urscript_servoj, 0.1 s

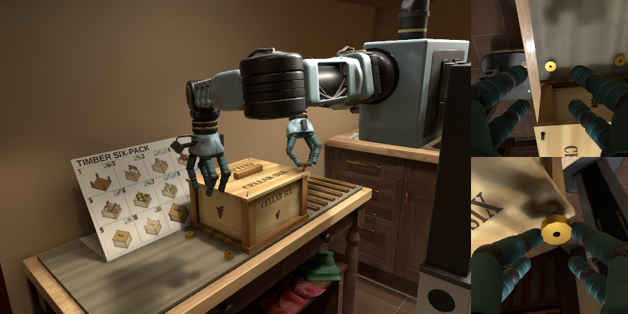R joints 64 20 -76 104 -91 90 25, 326 39 218, -34 23 -91, -57 -83 0, 21, tips 12 -12 133, 19 25 133, -19 27 131, -19 -27 131. L joints 79 99 -85 123 -92 84 20, 345 413 238, 0 0 -100, 100 -7 0, 37, tips 19 27 131, 19 -27 131, -19 -27 131, -19 27 131. Torso joints 860. Base. Camera -273 914 533, 69 -67 -27, -70 -71 -3
servoj([1.1218, 0.3525, -1.3225, 1.8143, -1.5805, 1.5646, 0.4352]) # right
rq_move(207) # right
set_thumb([0.012, -0.012, 0.133]) # right
set_index([0.019, 0.025, 0.133]) # right
set_middle([-0.019, 0.027, 0.131]) # right
set_ring([-0.019, -0.027, 0.131]) # right
servoj([1.3752, 1.7264, -1.4850, 2.1529, -1.6056, 1.4628, 0.3559]) # left
rq_move(169) # left
set_thumb([0.019, 0.027, 0.131]) # left
set_index([0.019, -0.027, 0.131]) # left
set_middle([-0.019, -0.027, 0.131]) # left
set_ring([-0.019, 0.027, 0.131]) # left
set_torso([0.860])
set_base([0.000, 0.000, 0.0000])

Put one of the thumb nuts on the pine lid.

servoj([1.1125, 0.3535, -1.3317, 1.8122, -1.5914, 1.5549, 0.4303]) # right
rq_move(241) # right
set_thumb([0.012, -0.007, 0.132]) # right
set_index([0.019, 0.018, 0.132]) # right
set_middle([-0.019, 0.027, 0.132]) # right
set_ring([-0.019, -0.027, 0.132]) # right
set_index([0.019, -0.028, 0.131]) # left
set_middle([-0.019, -0.028, 0.131]) # left
set_base([0.000, 0.000, 0.0001])
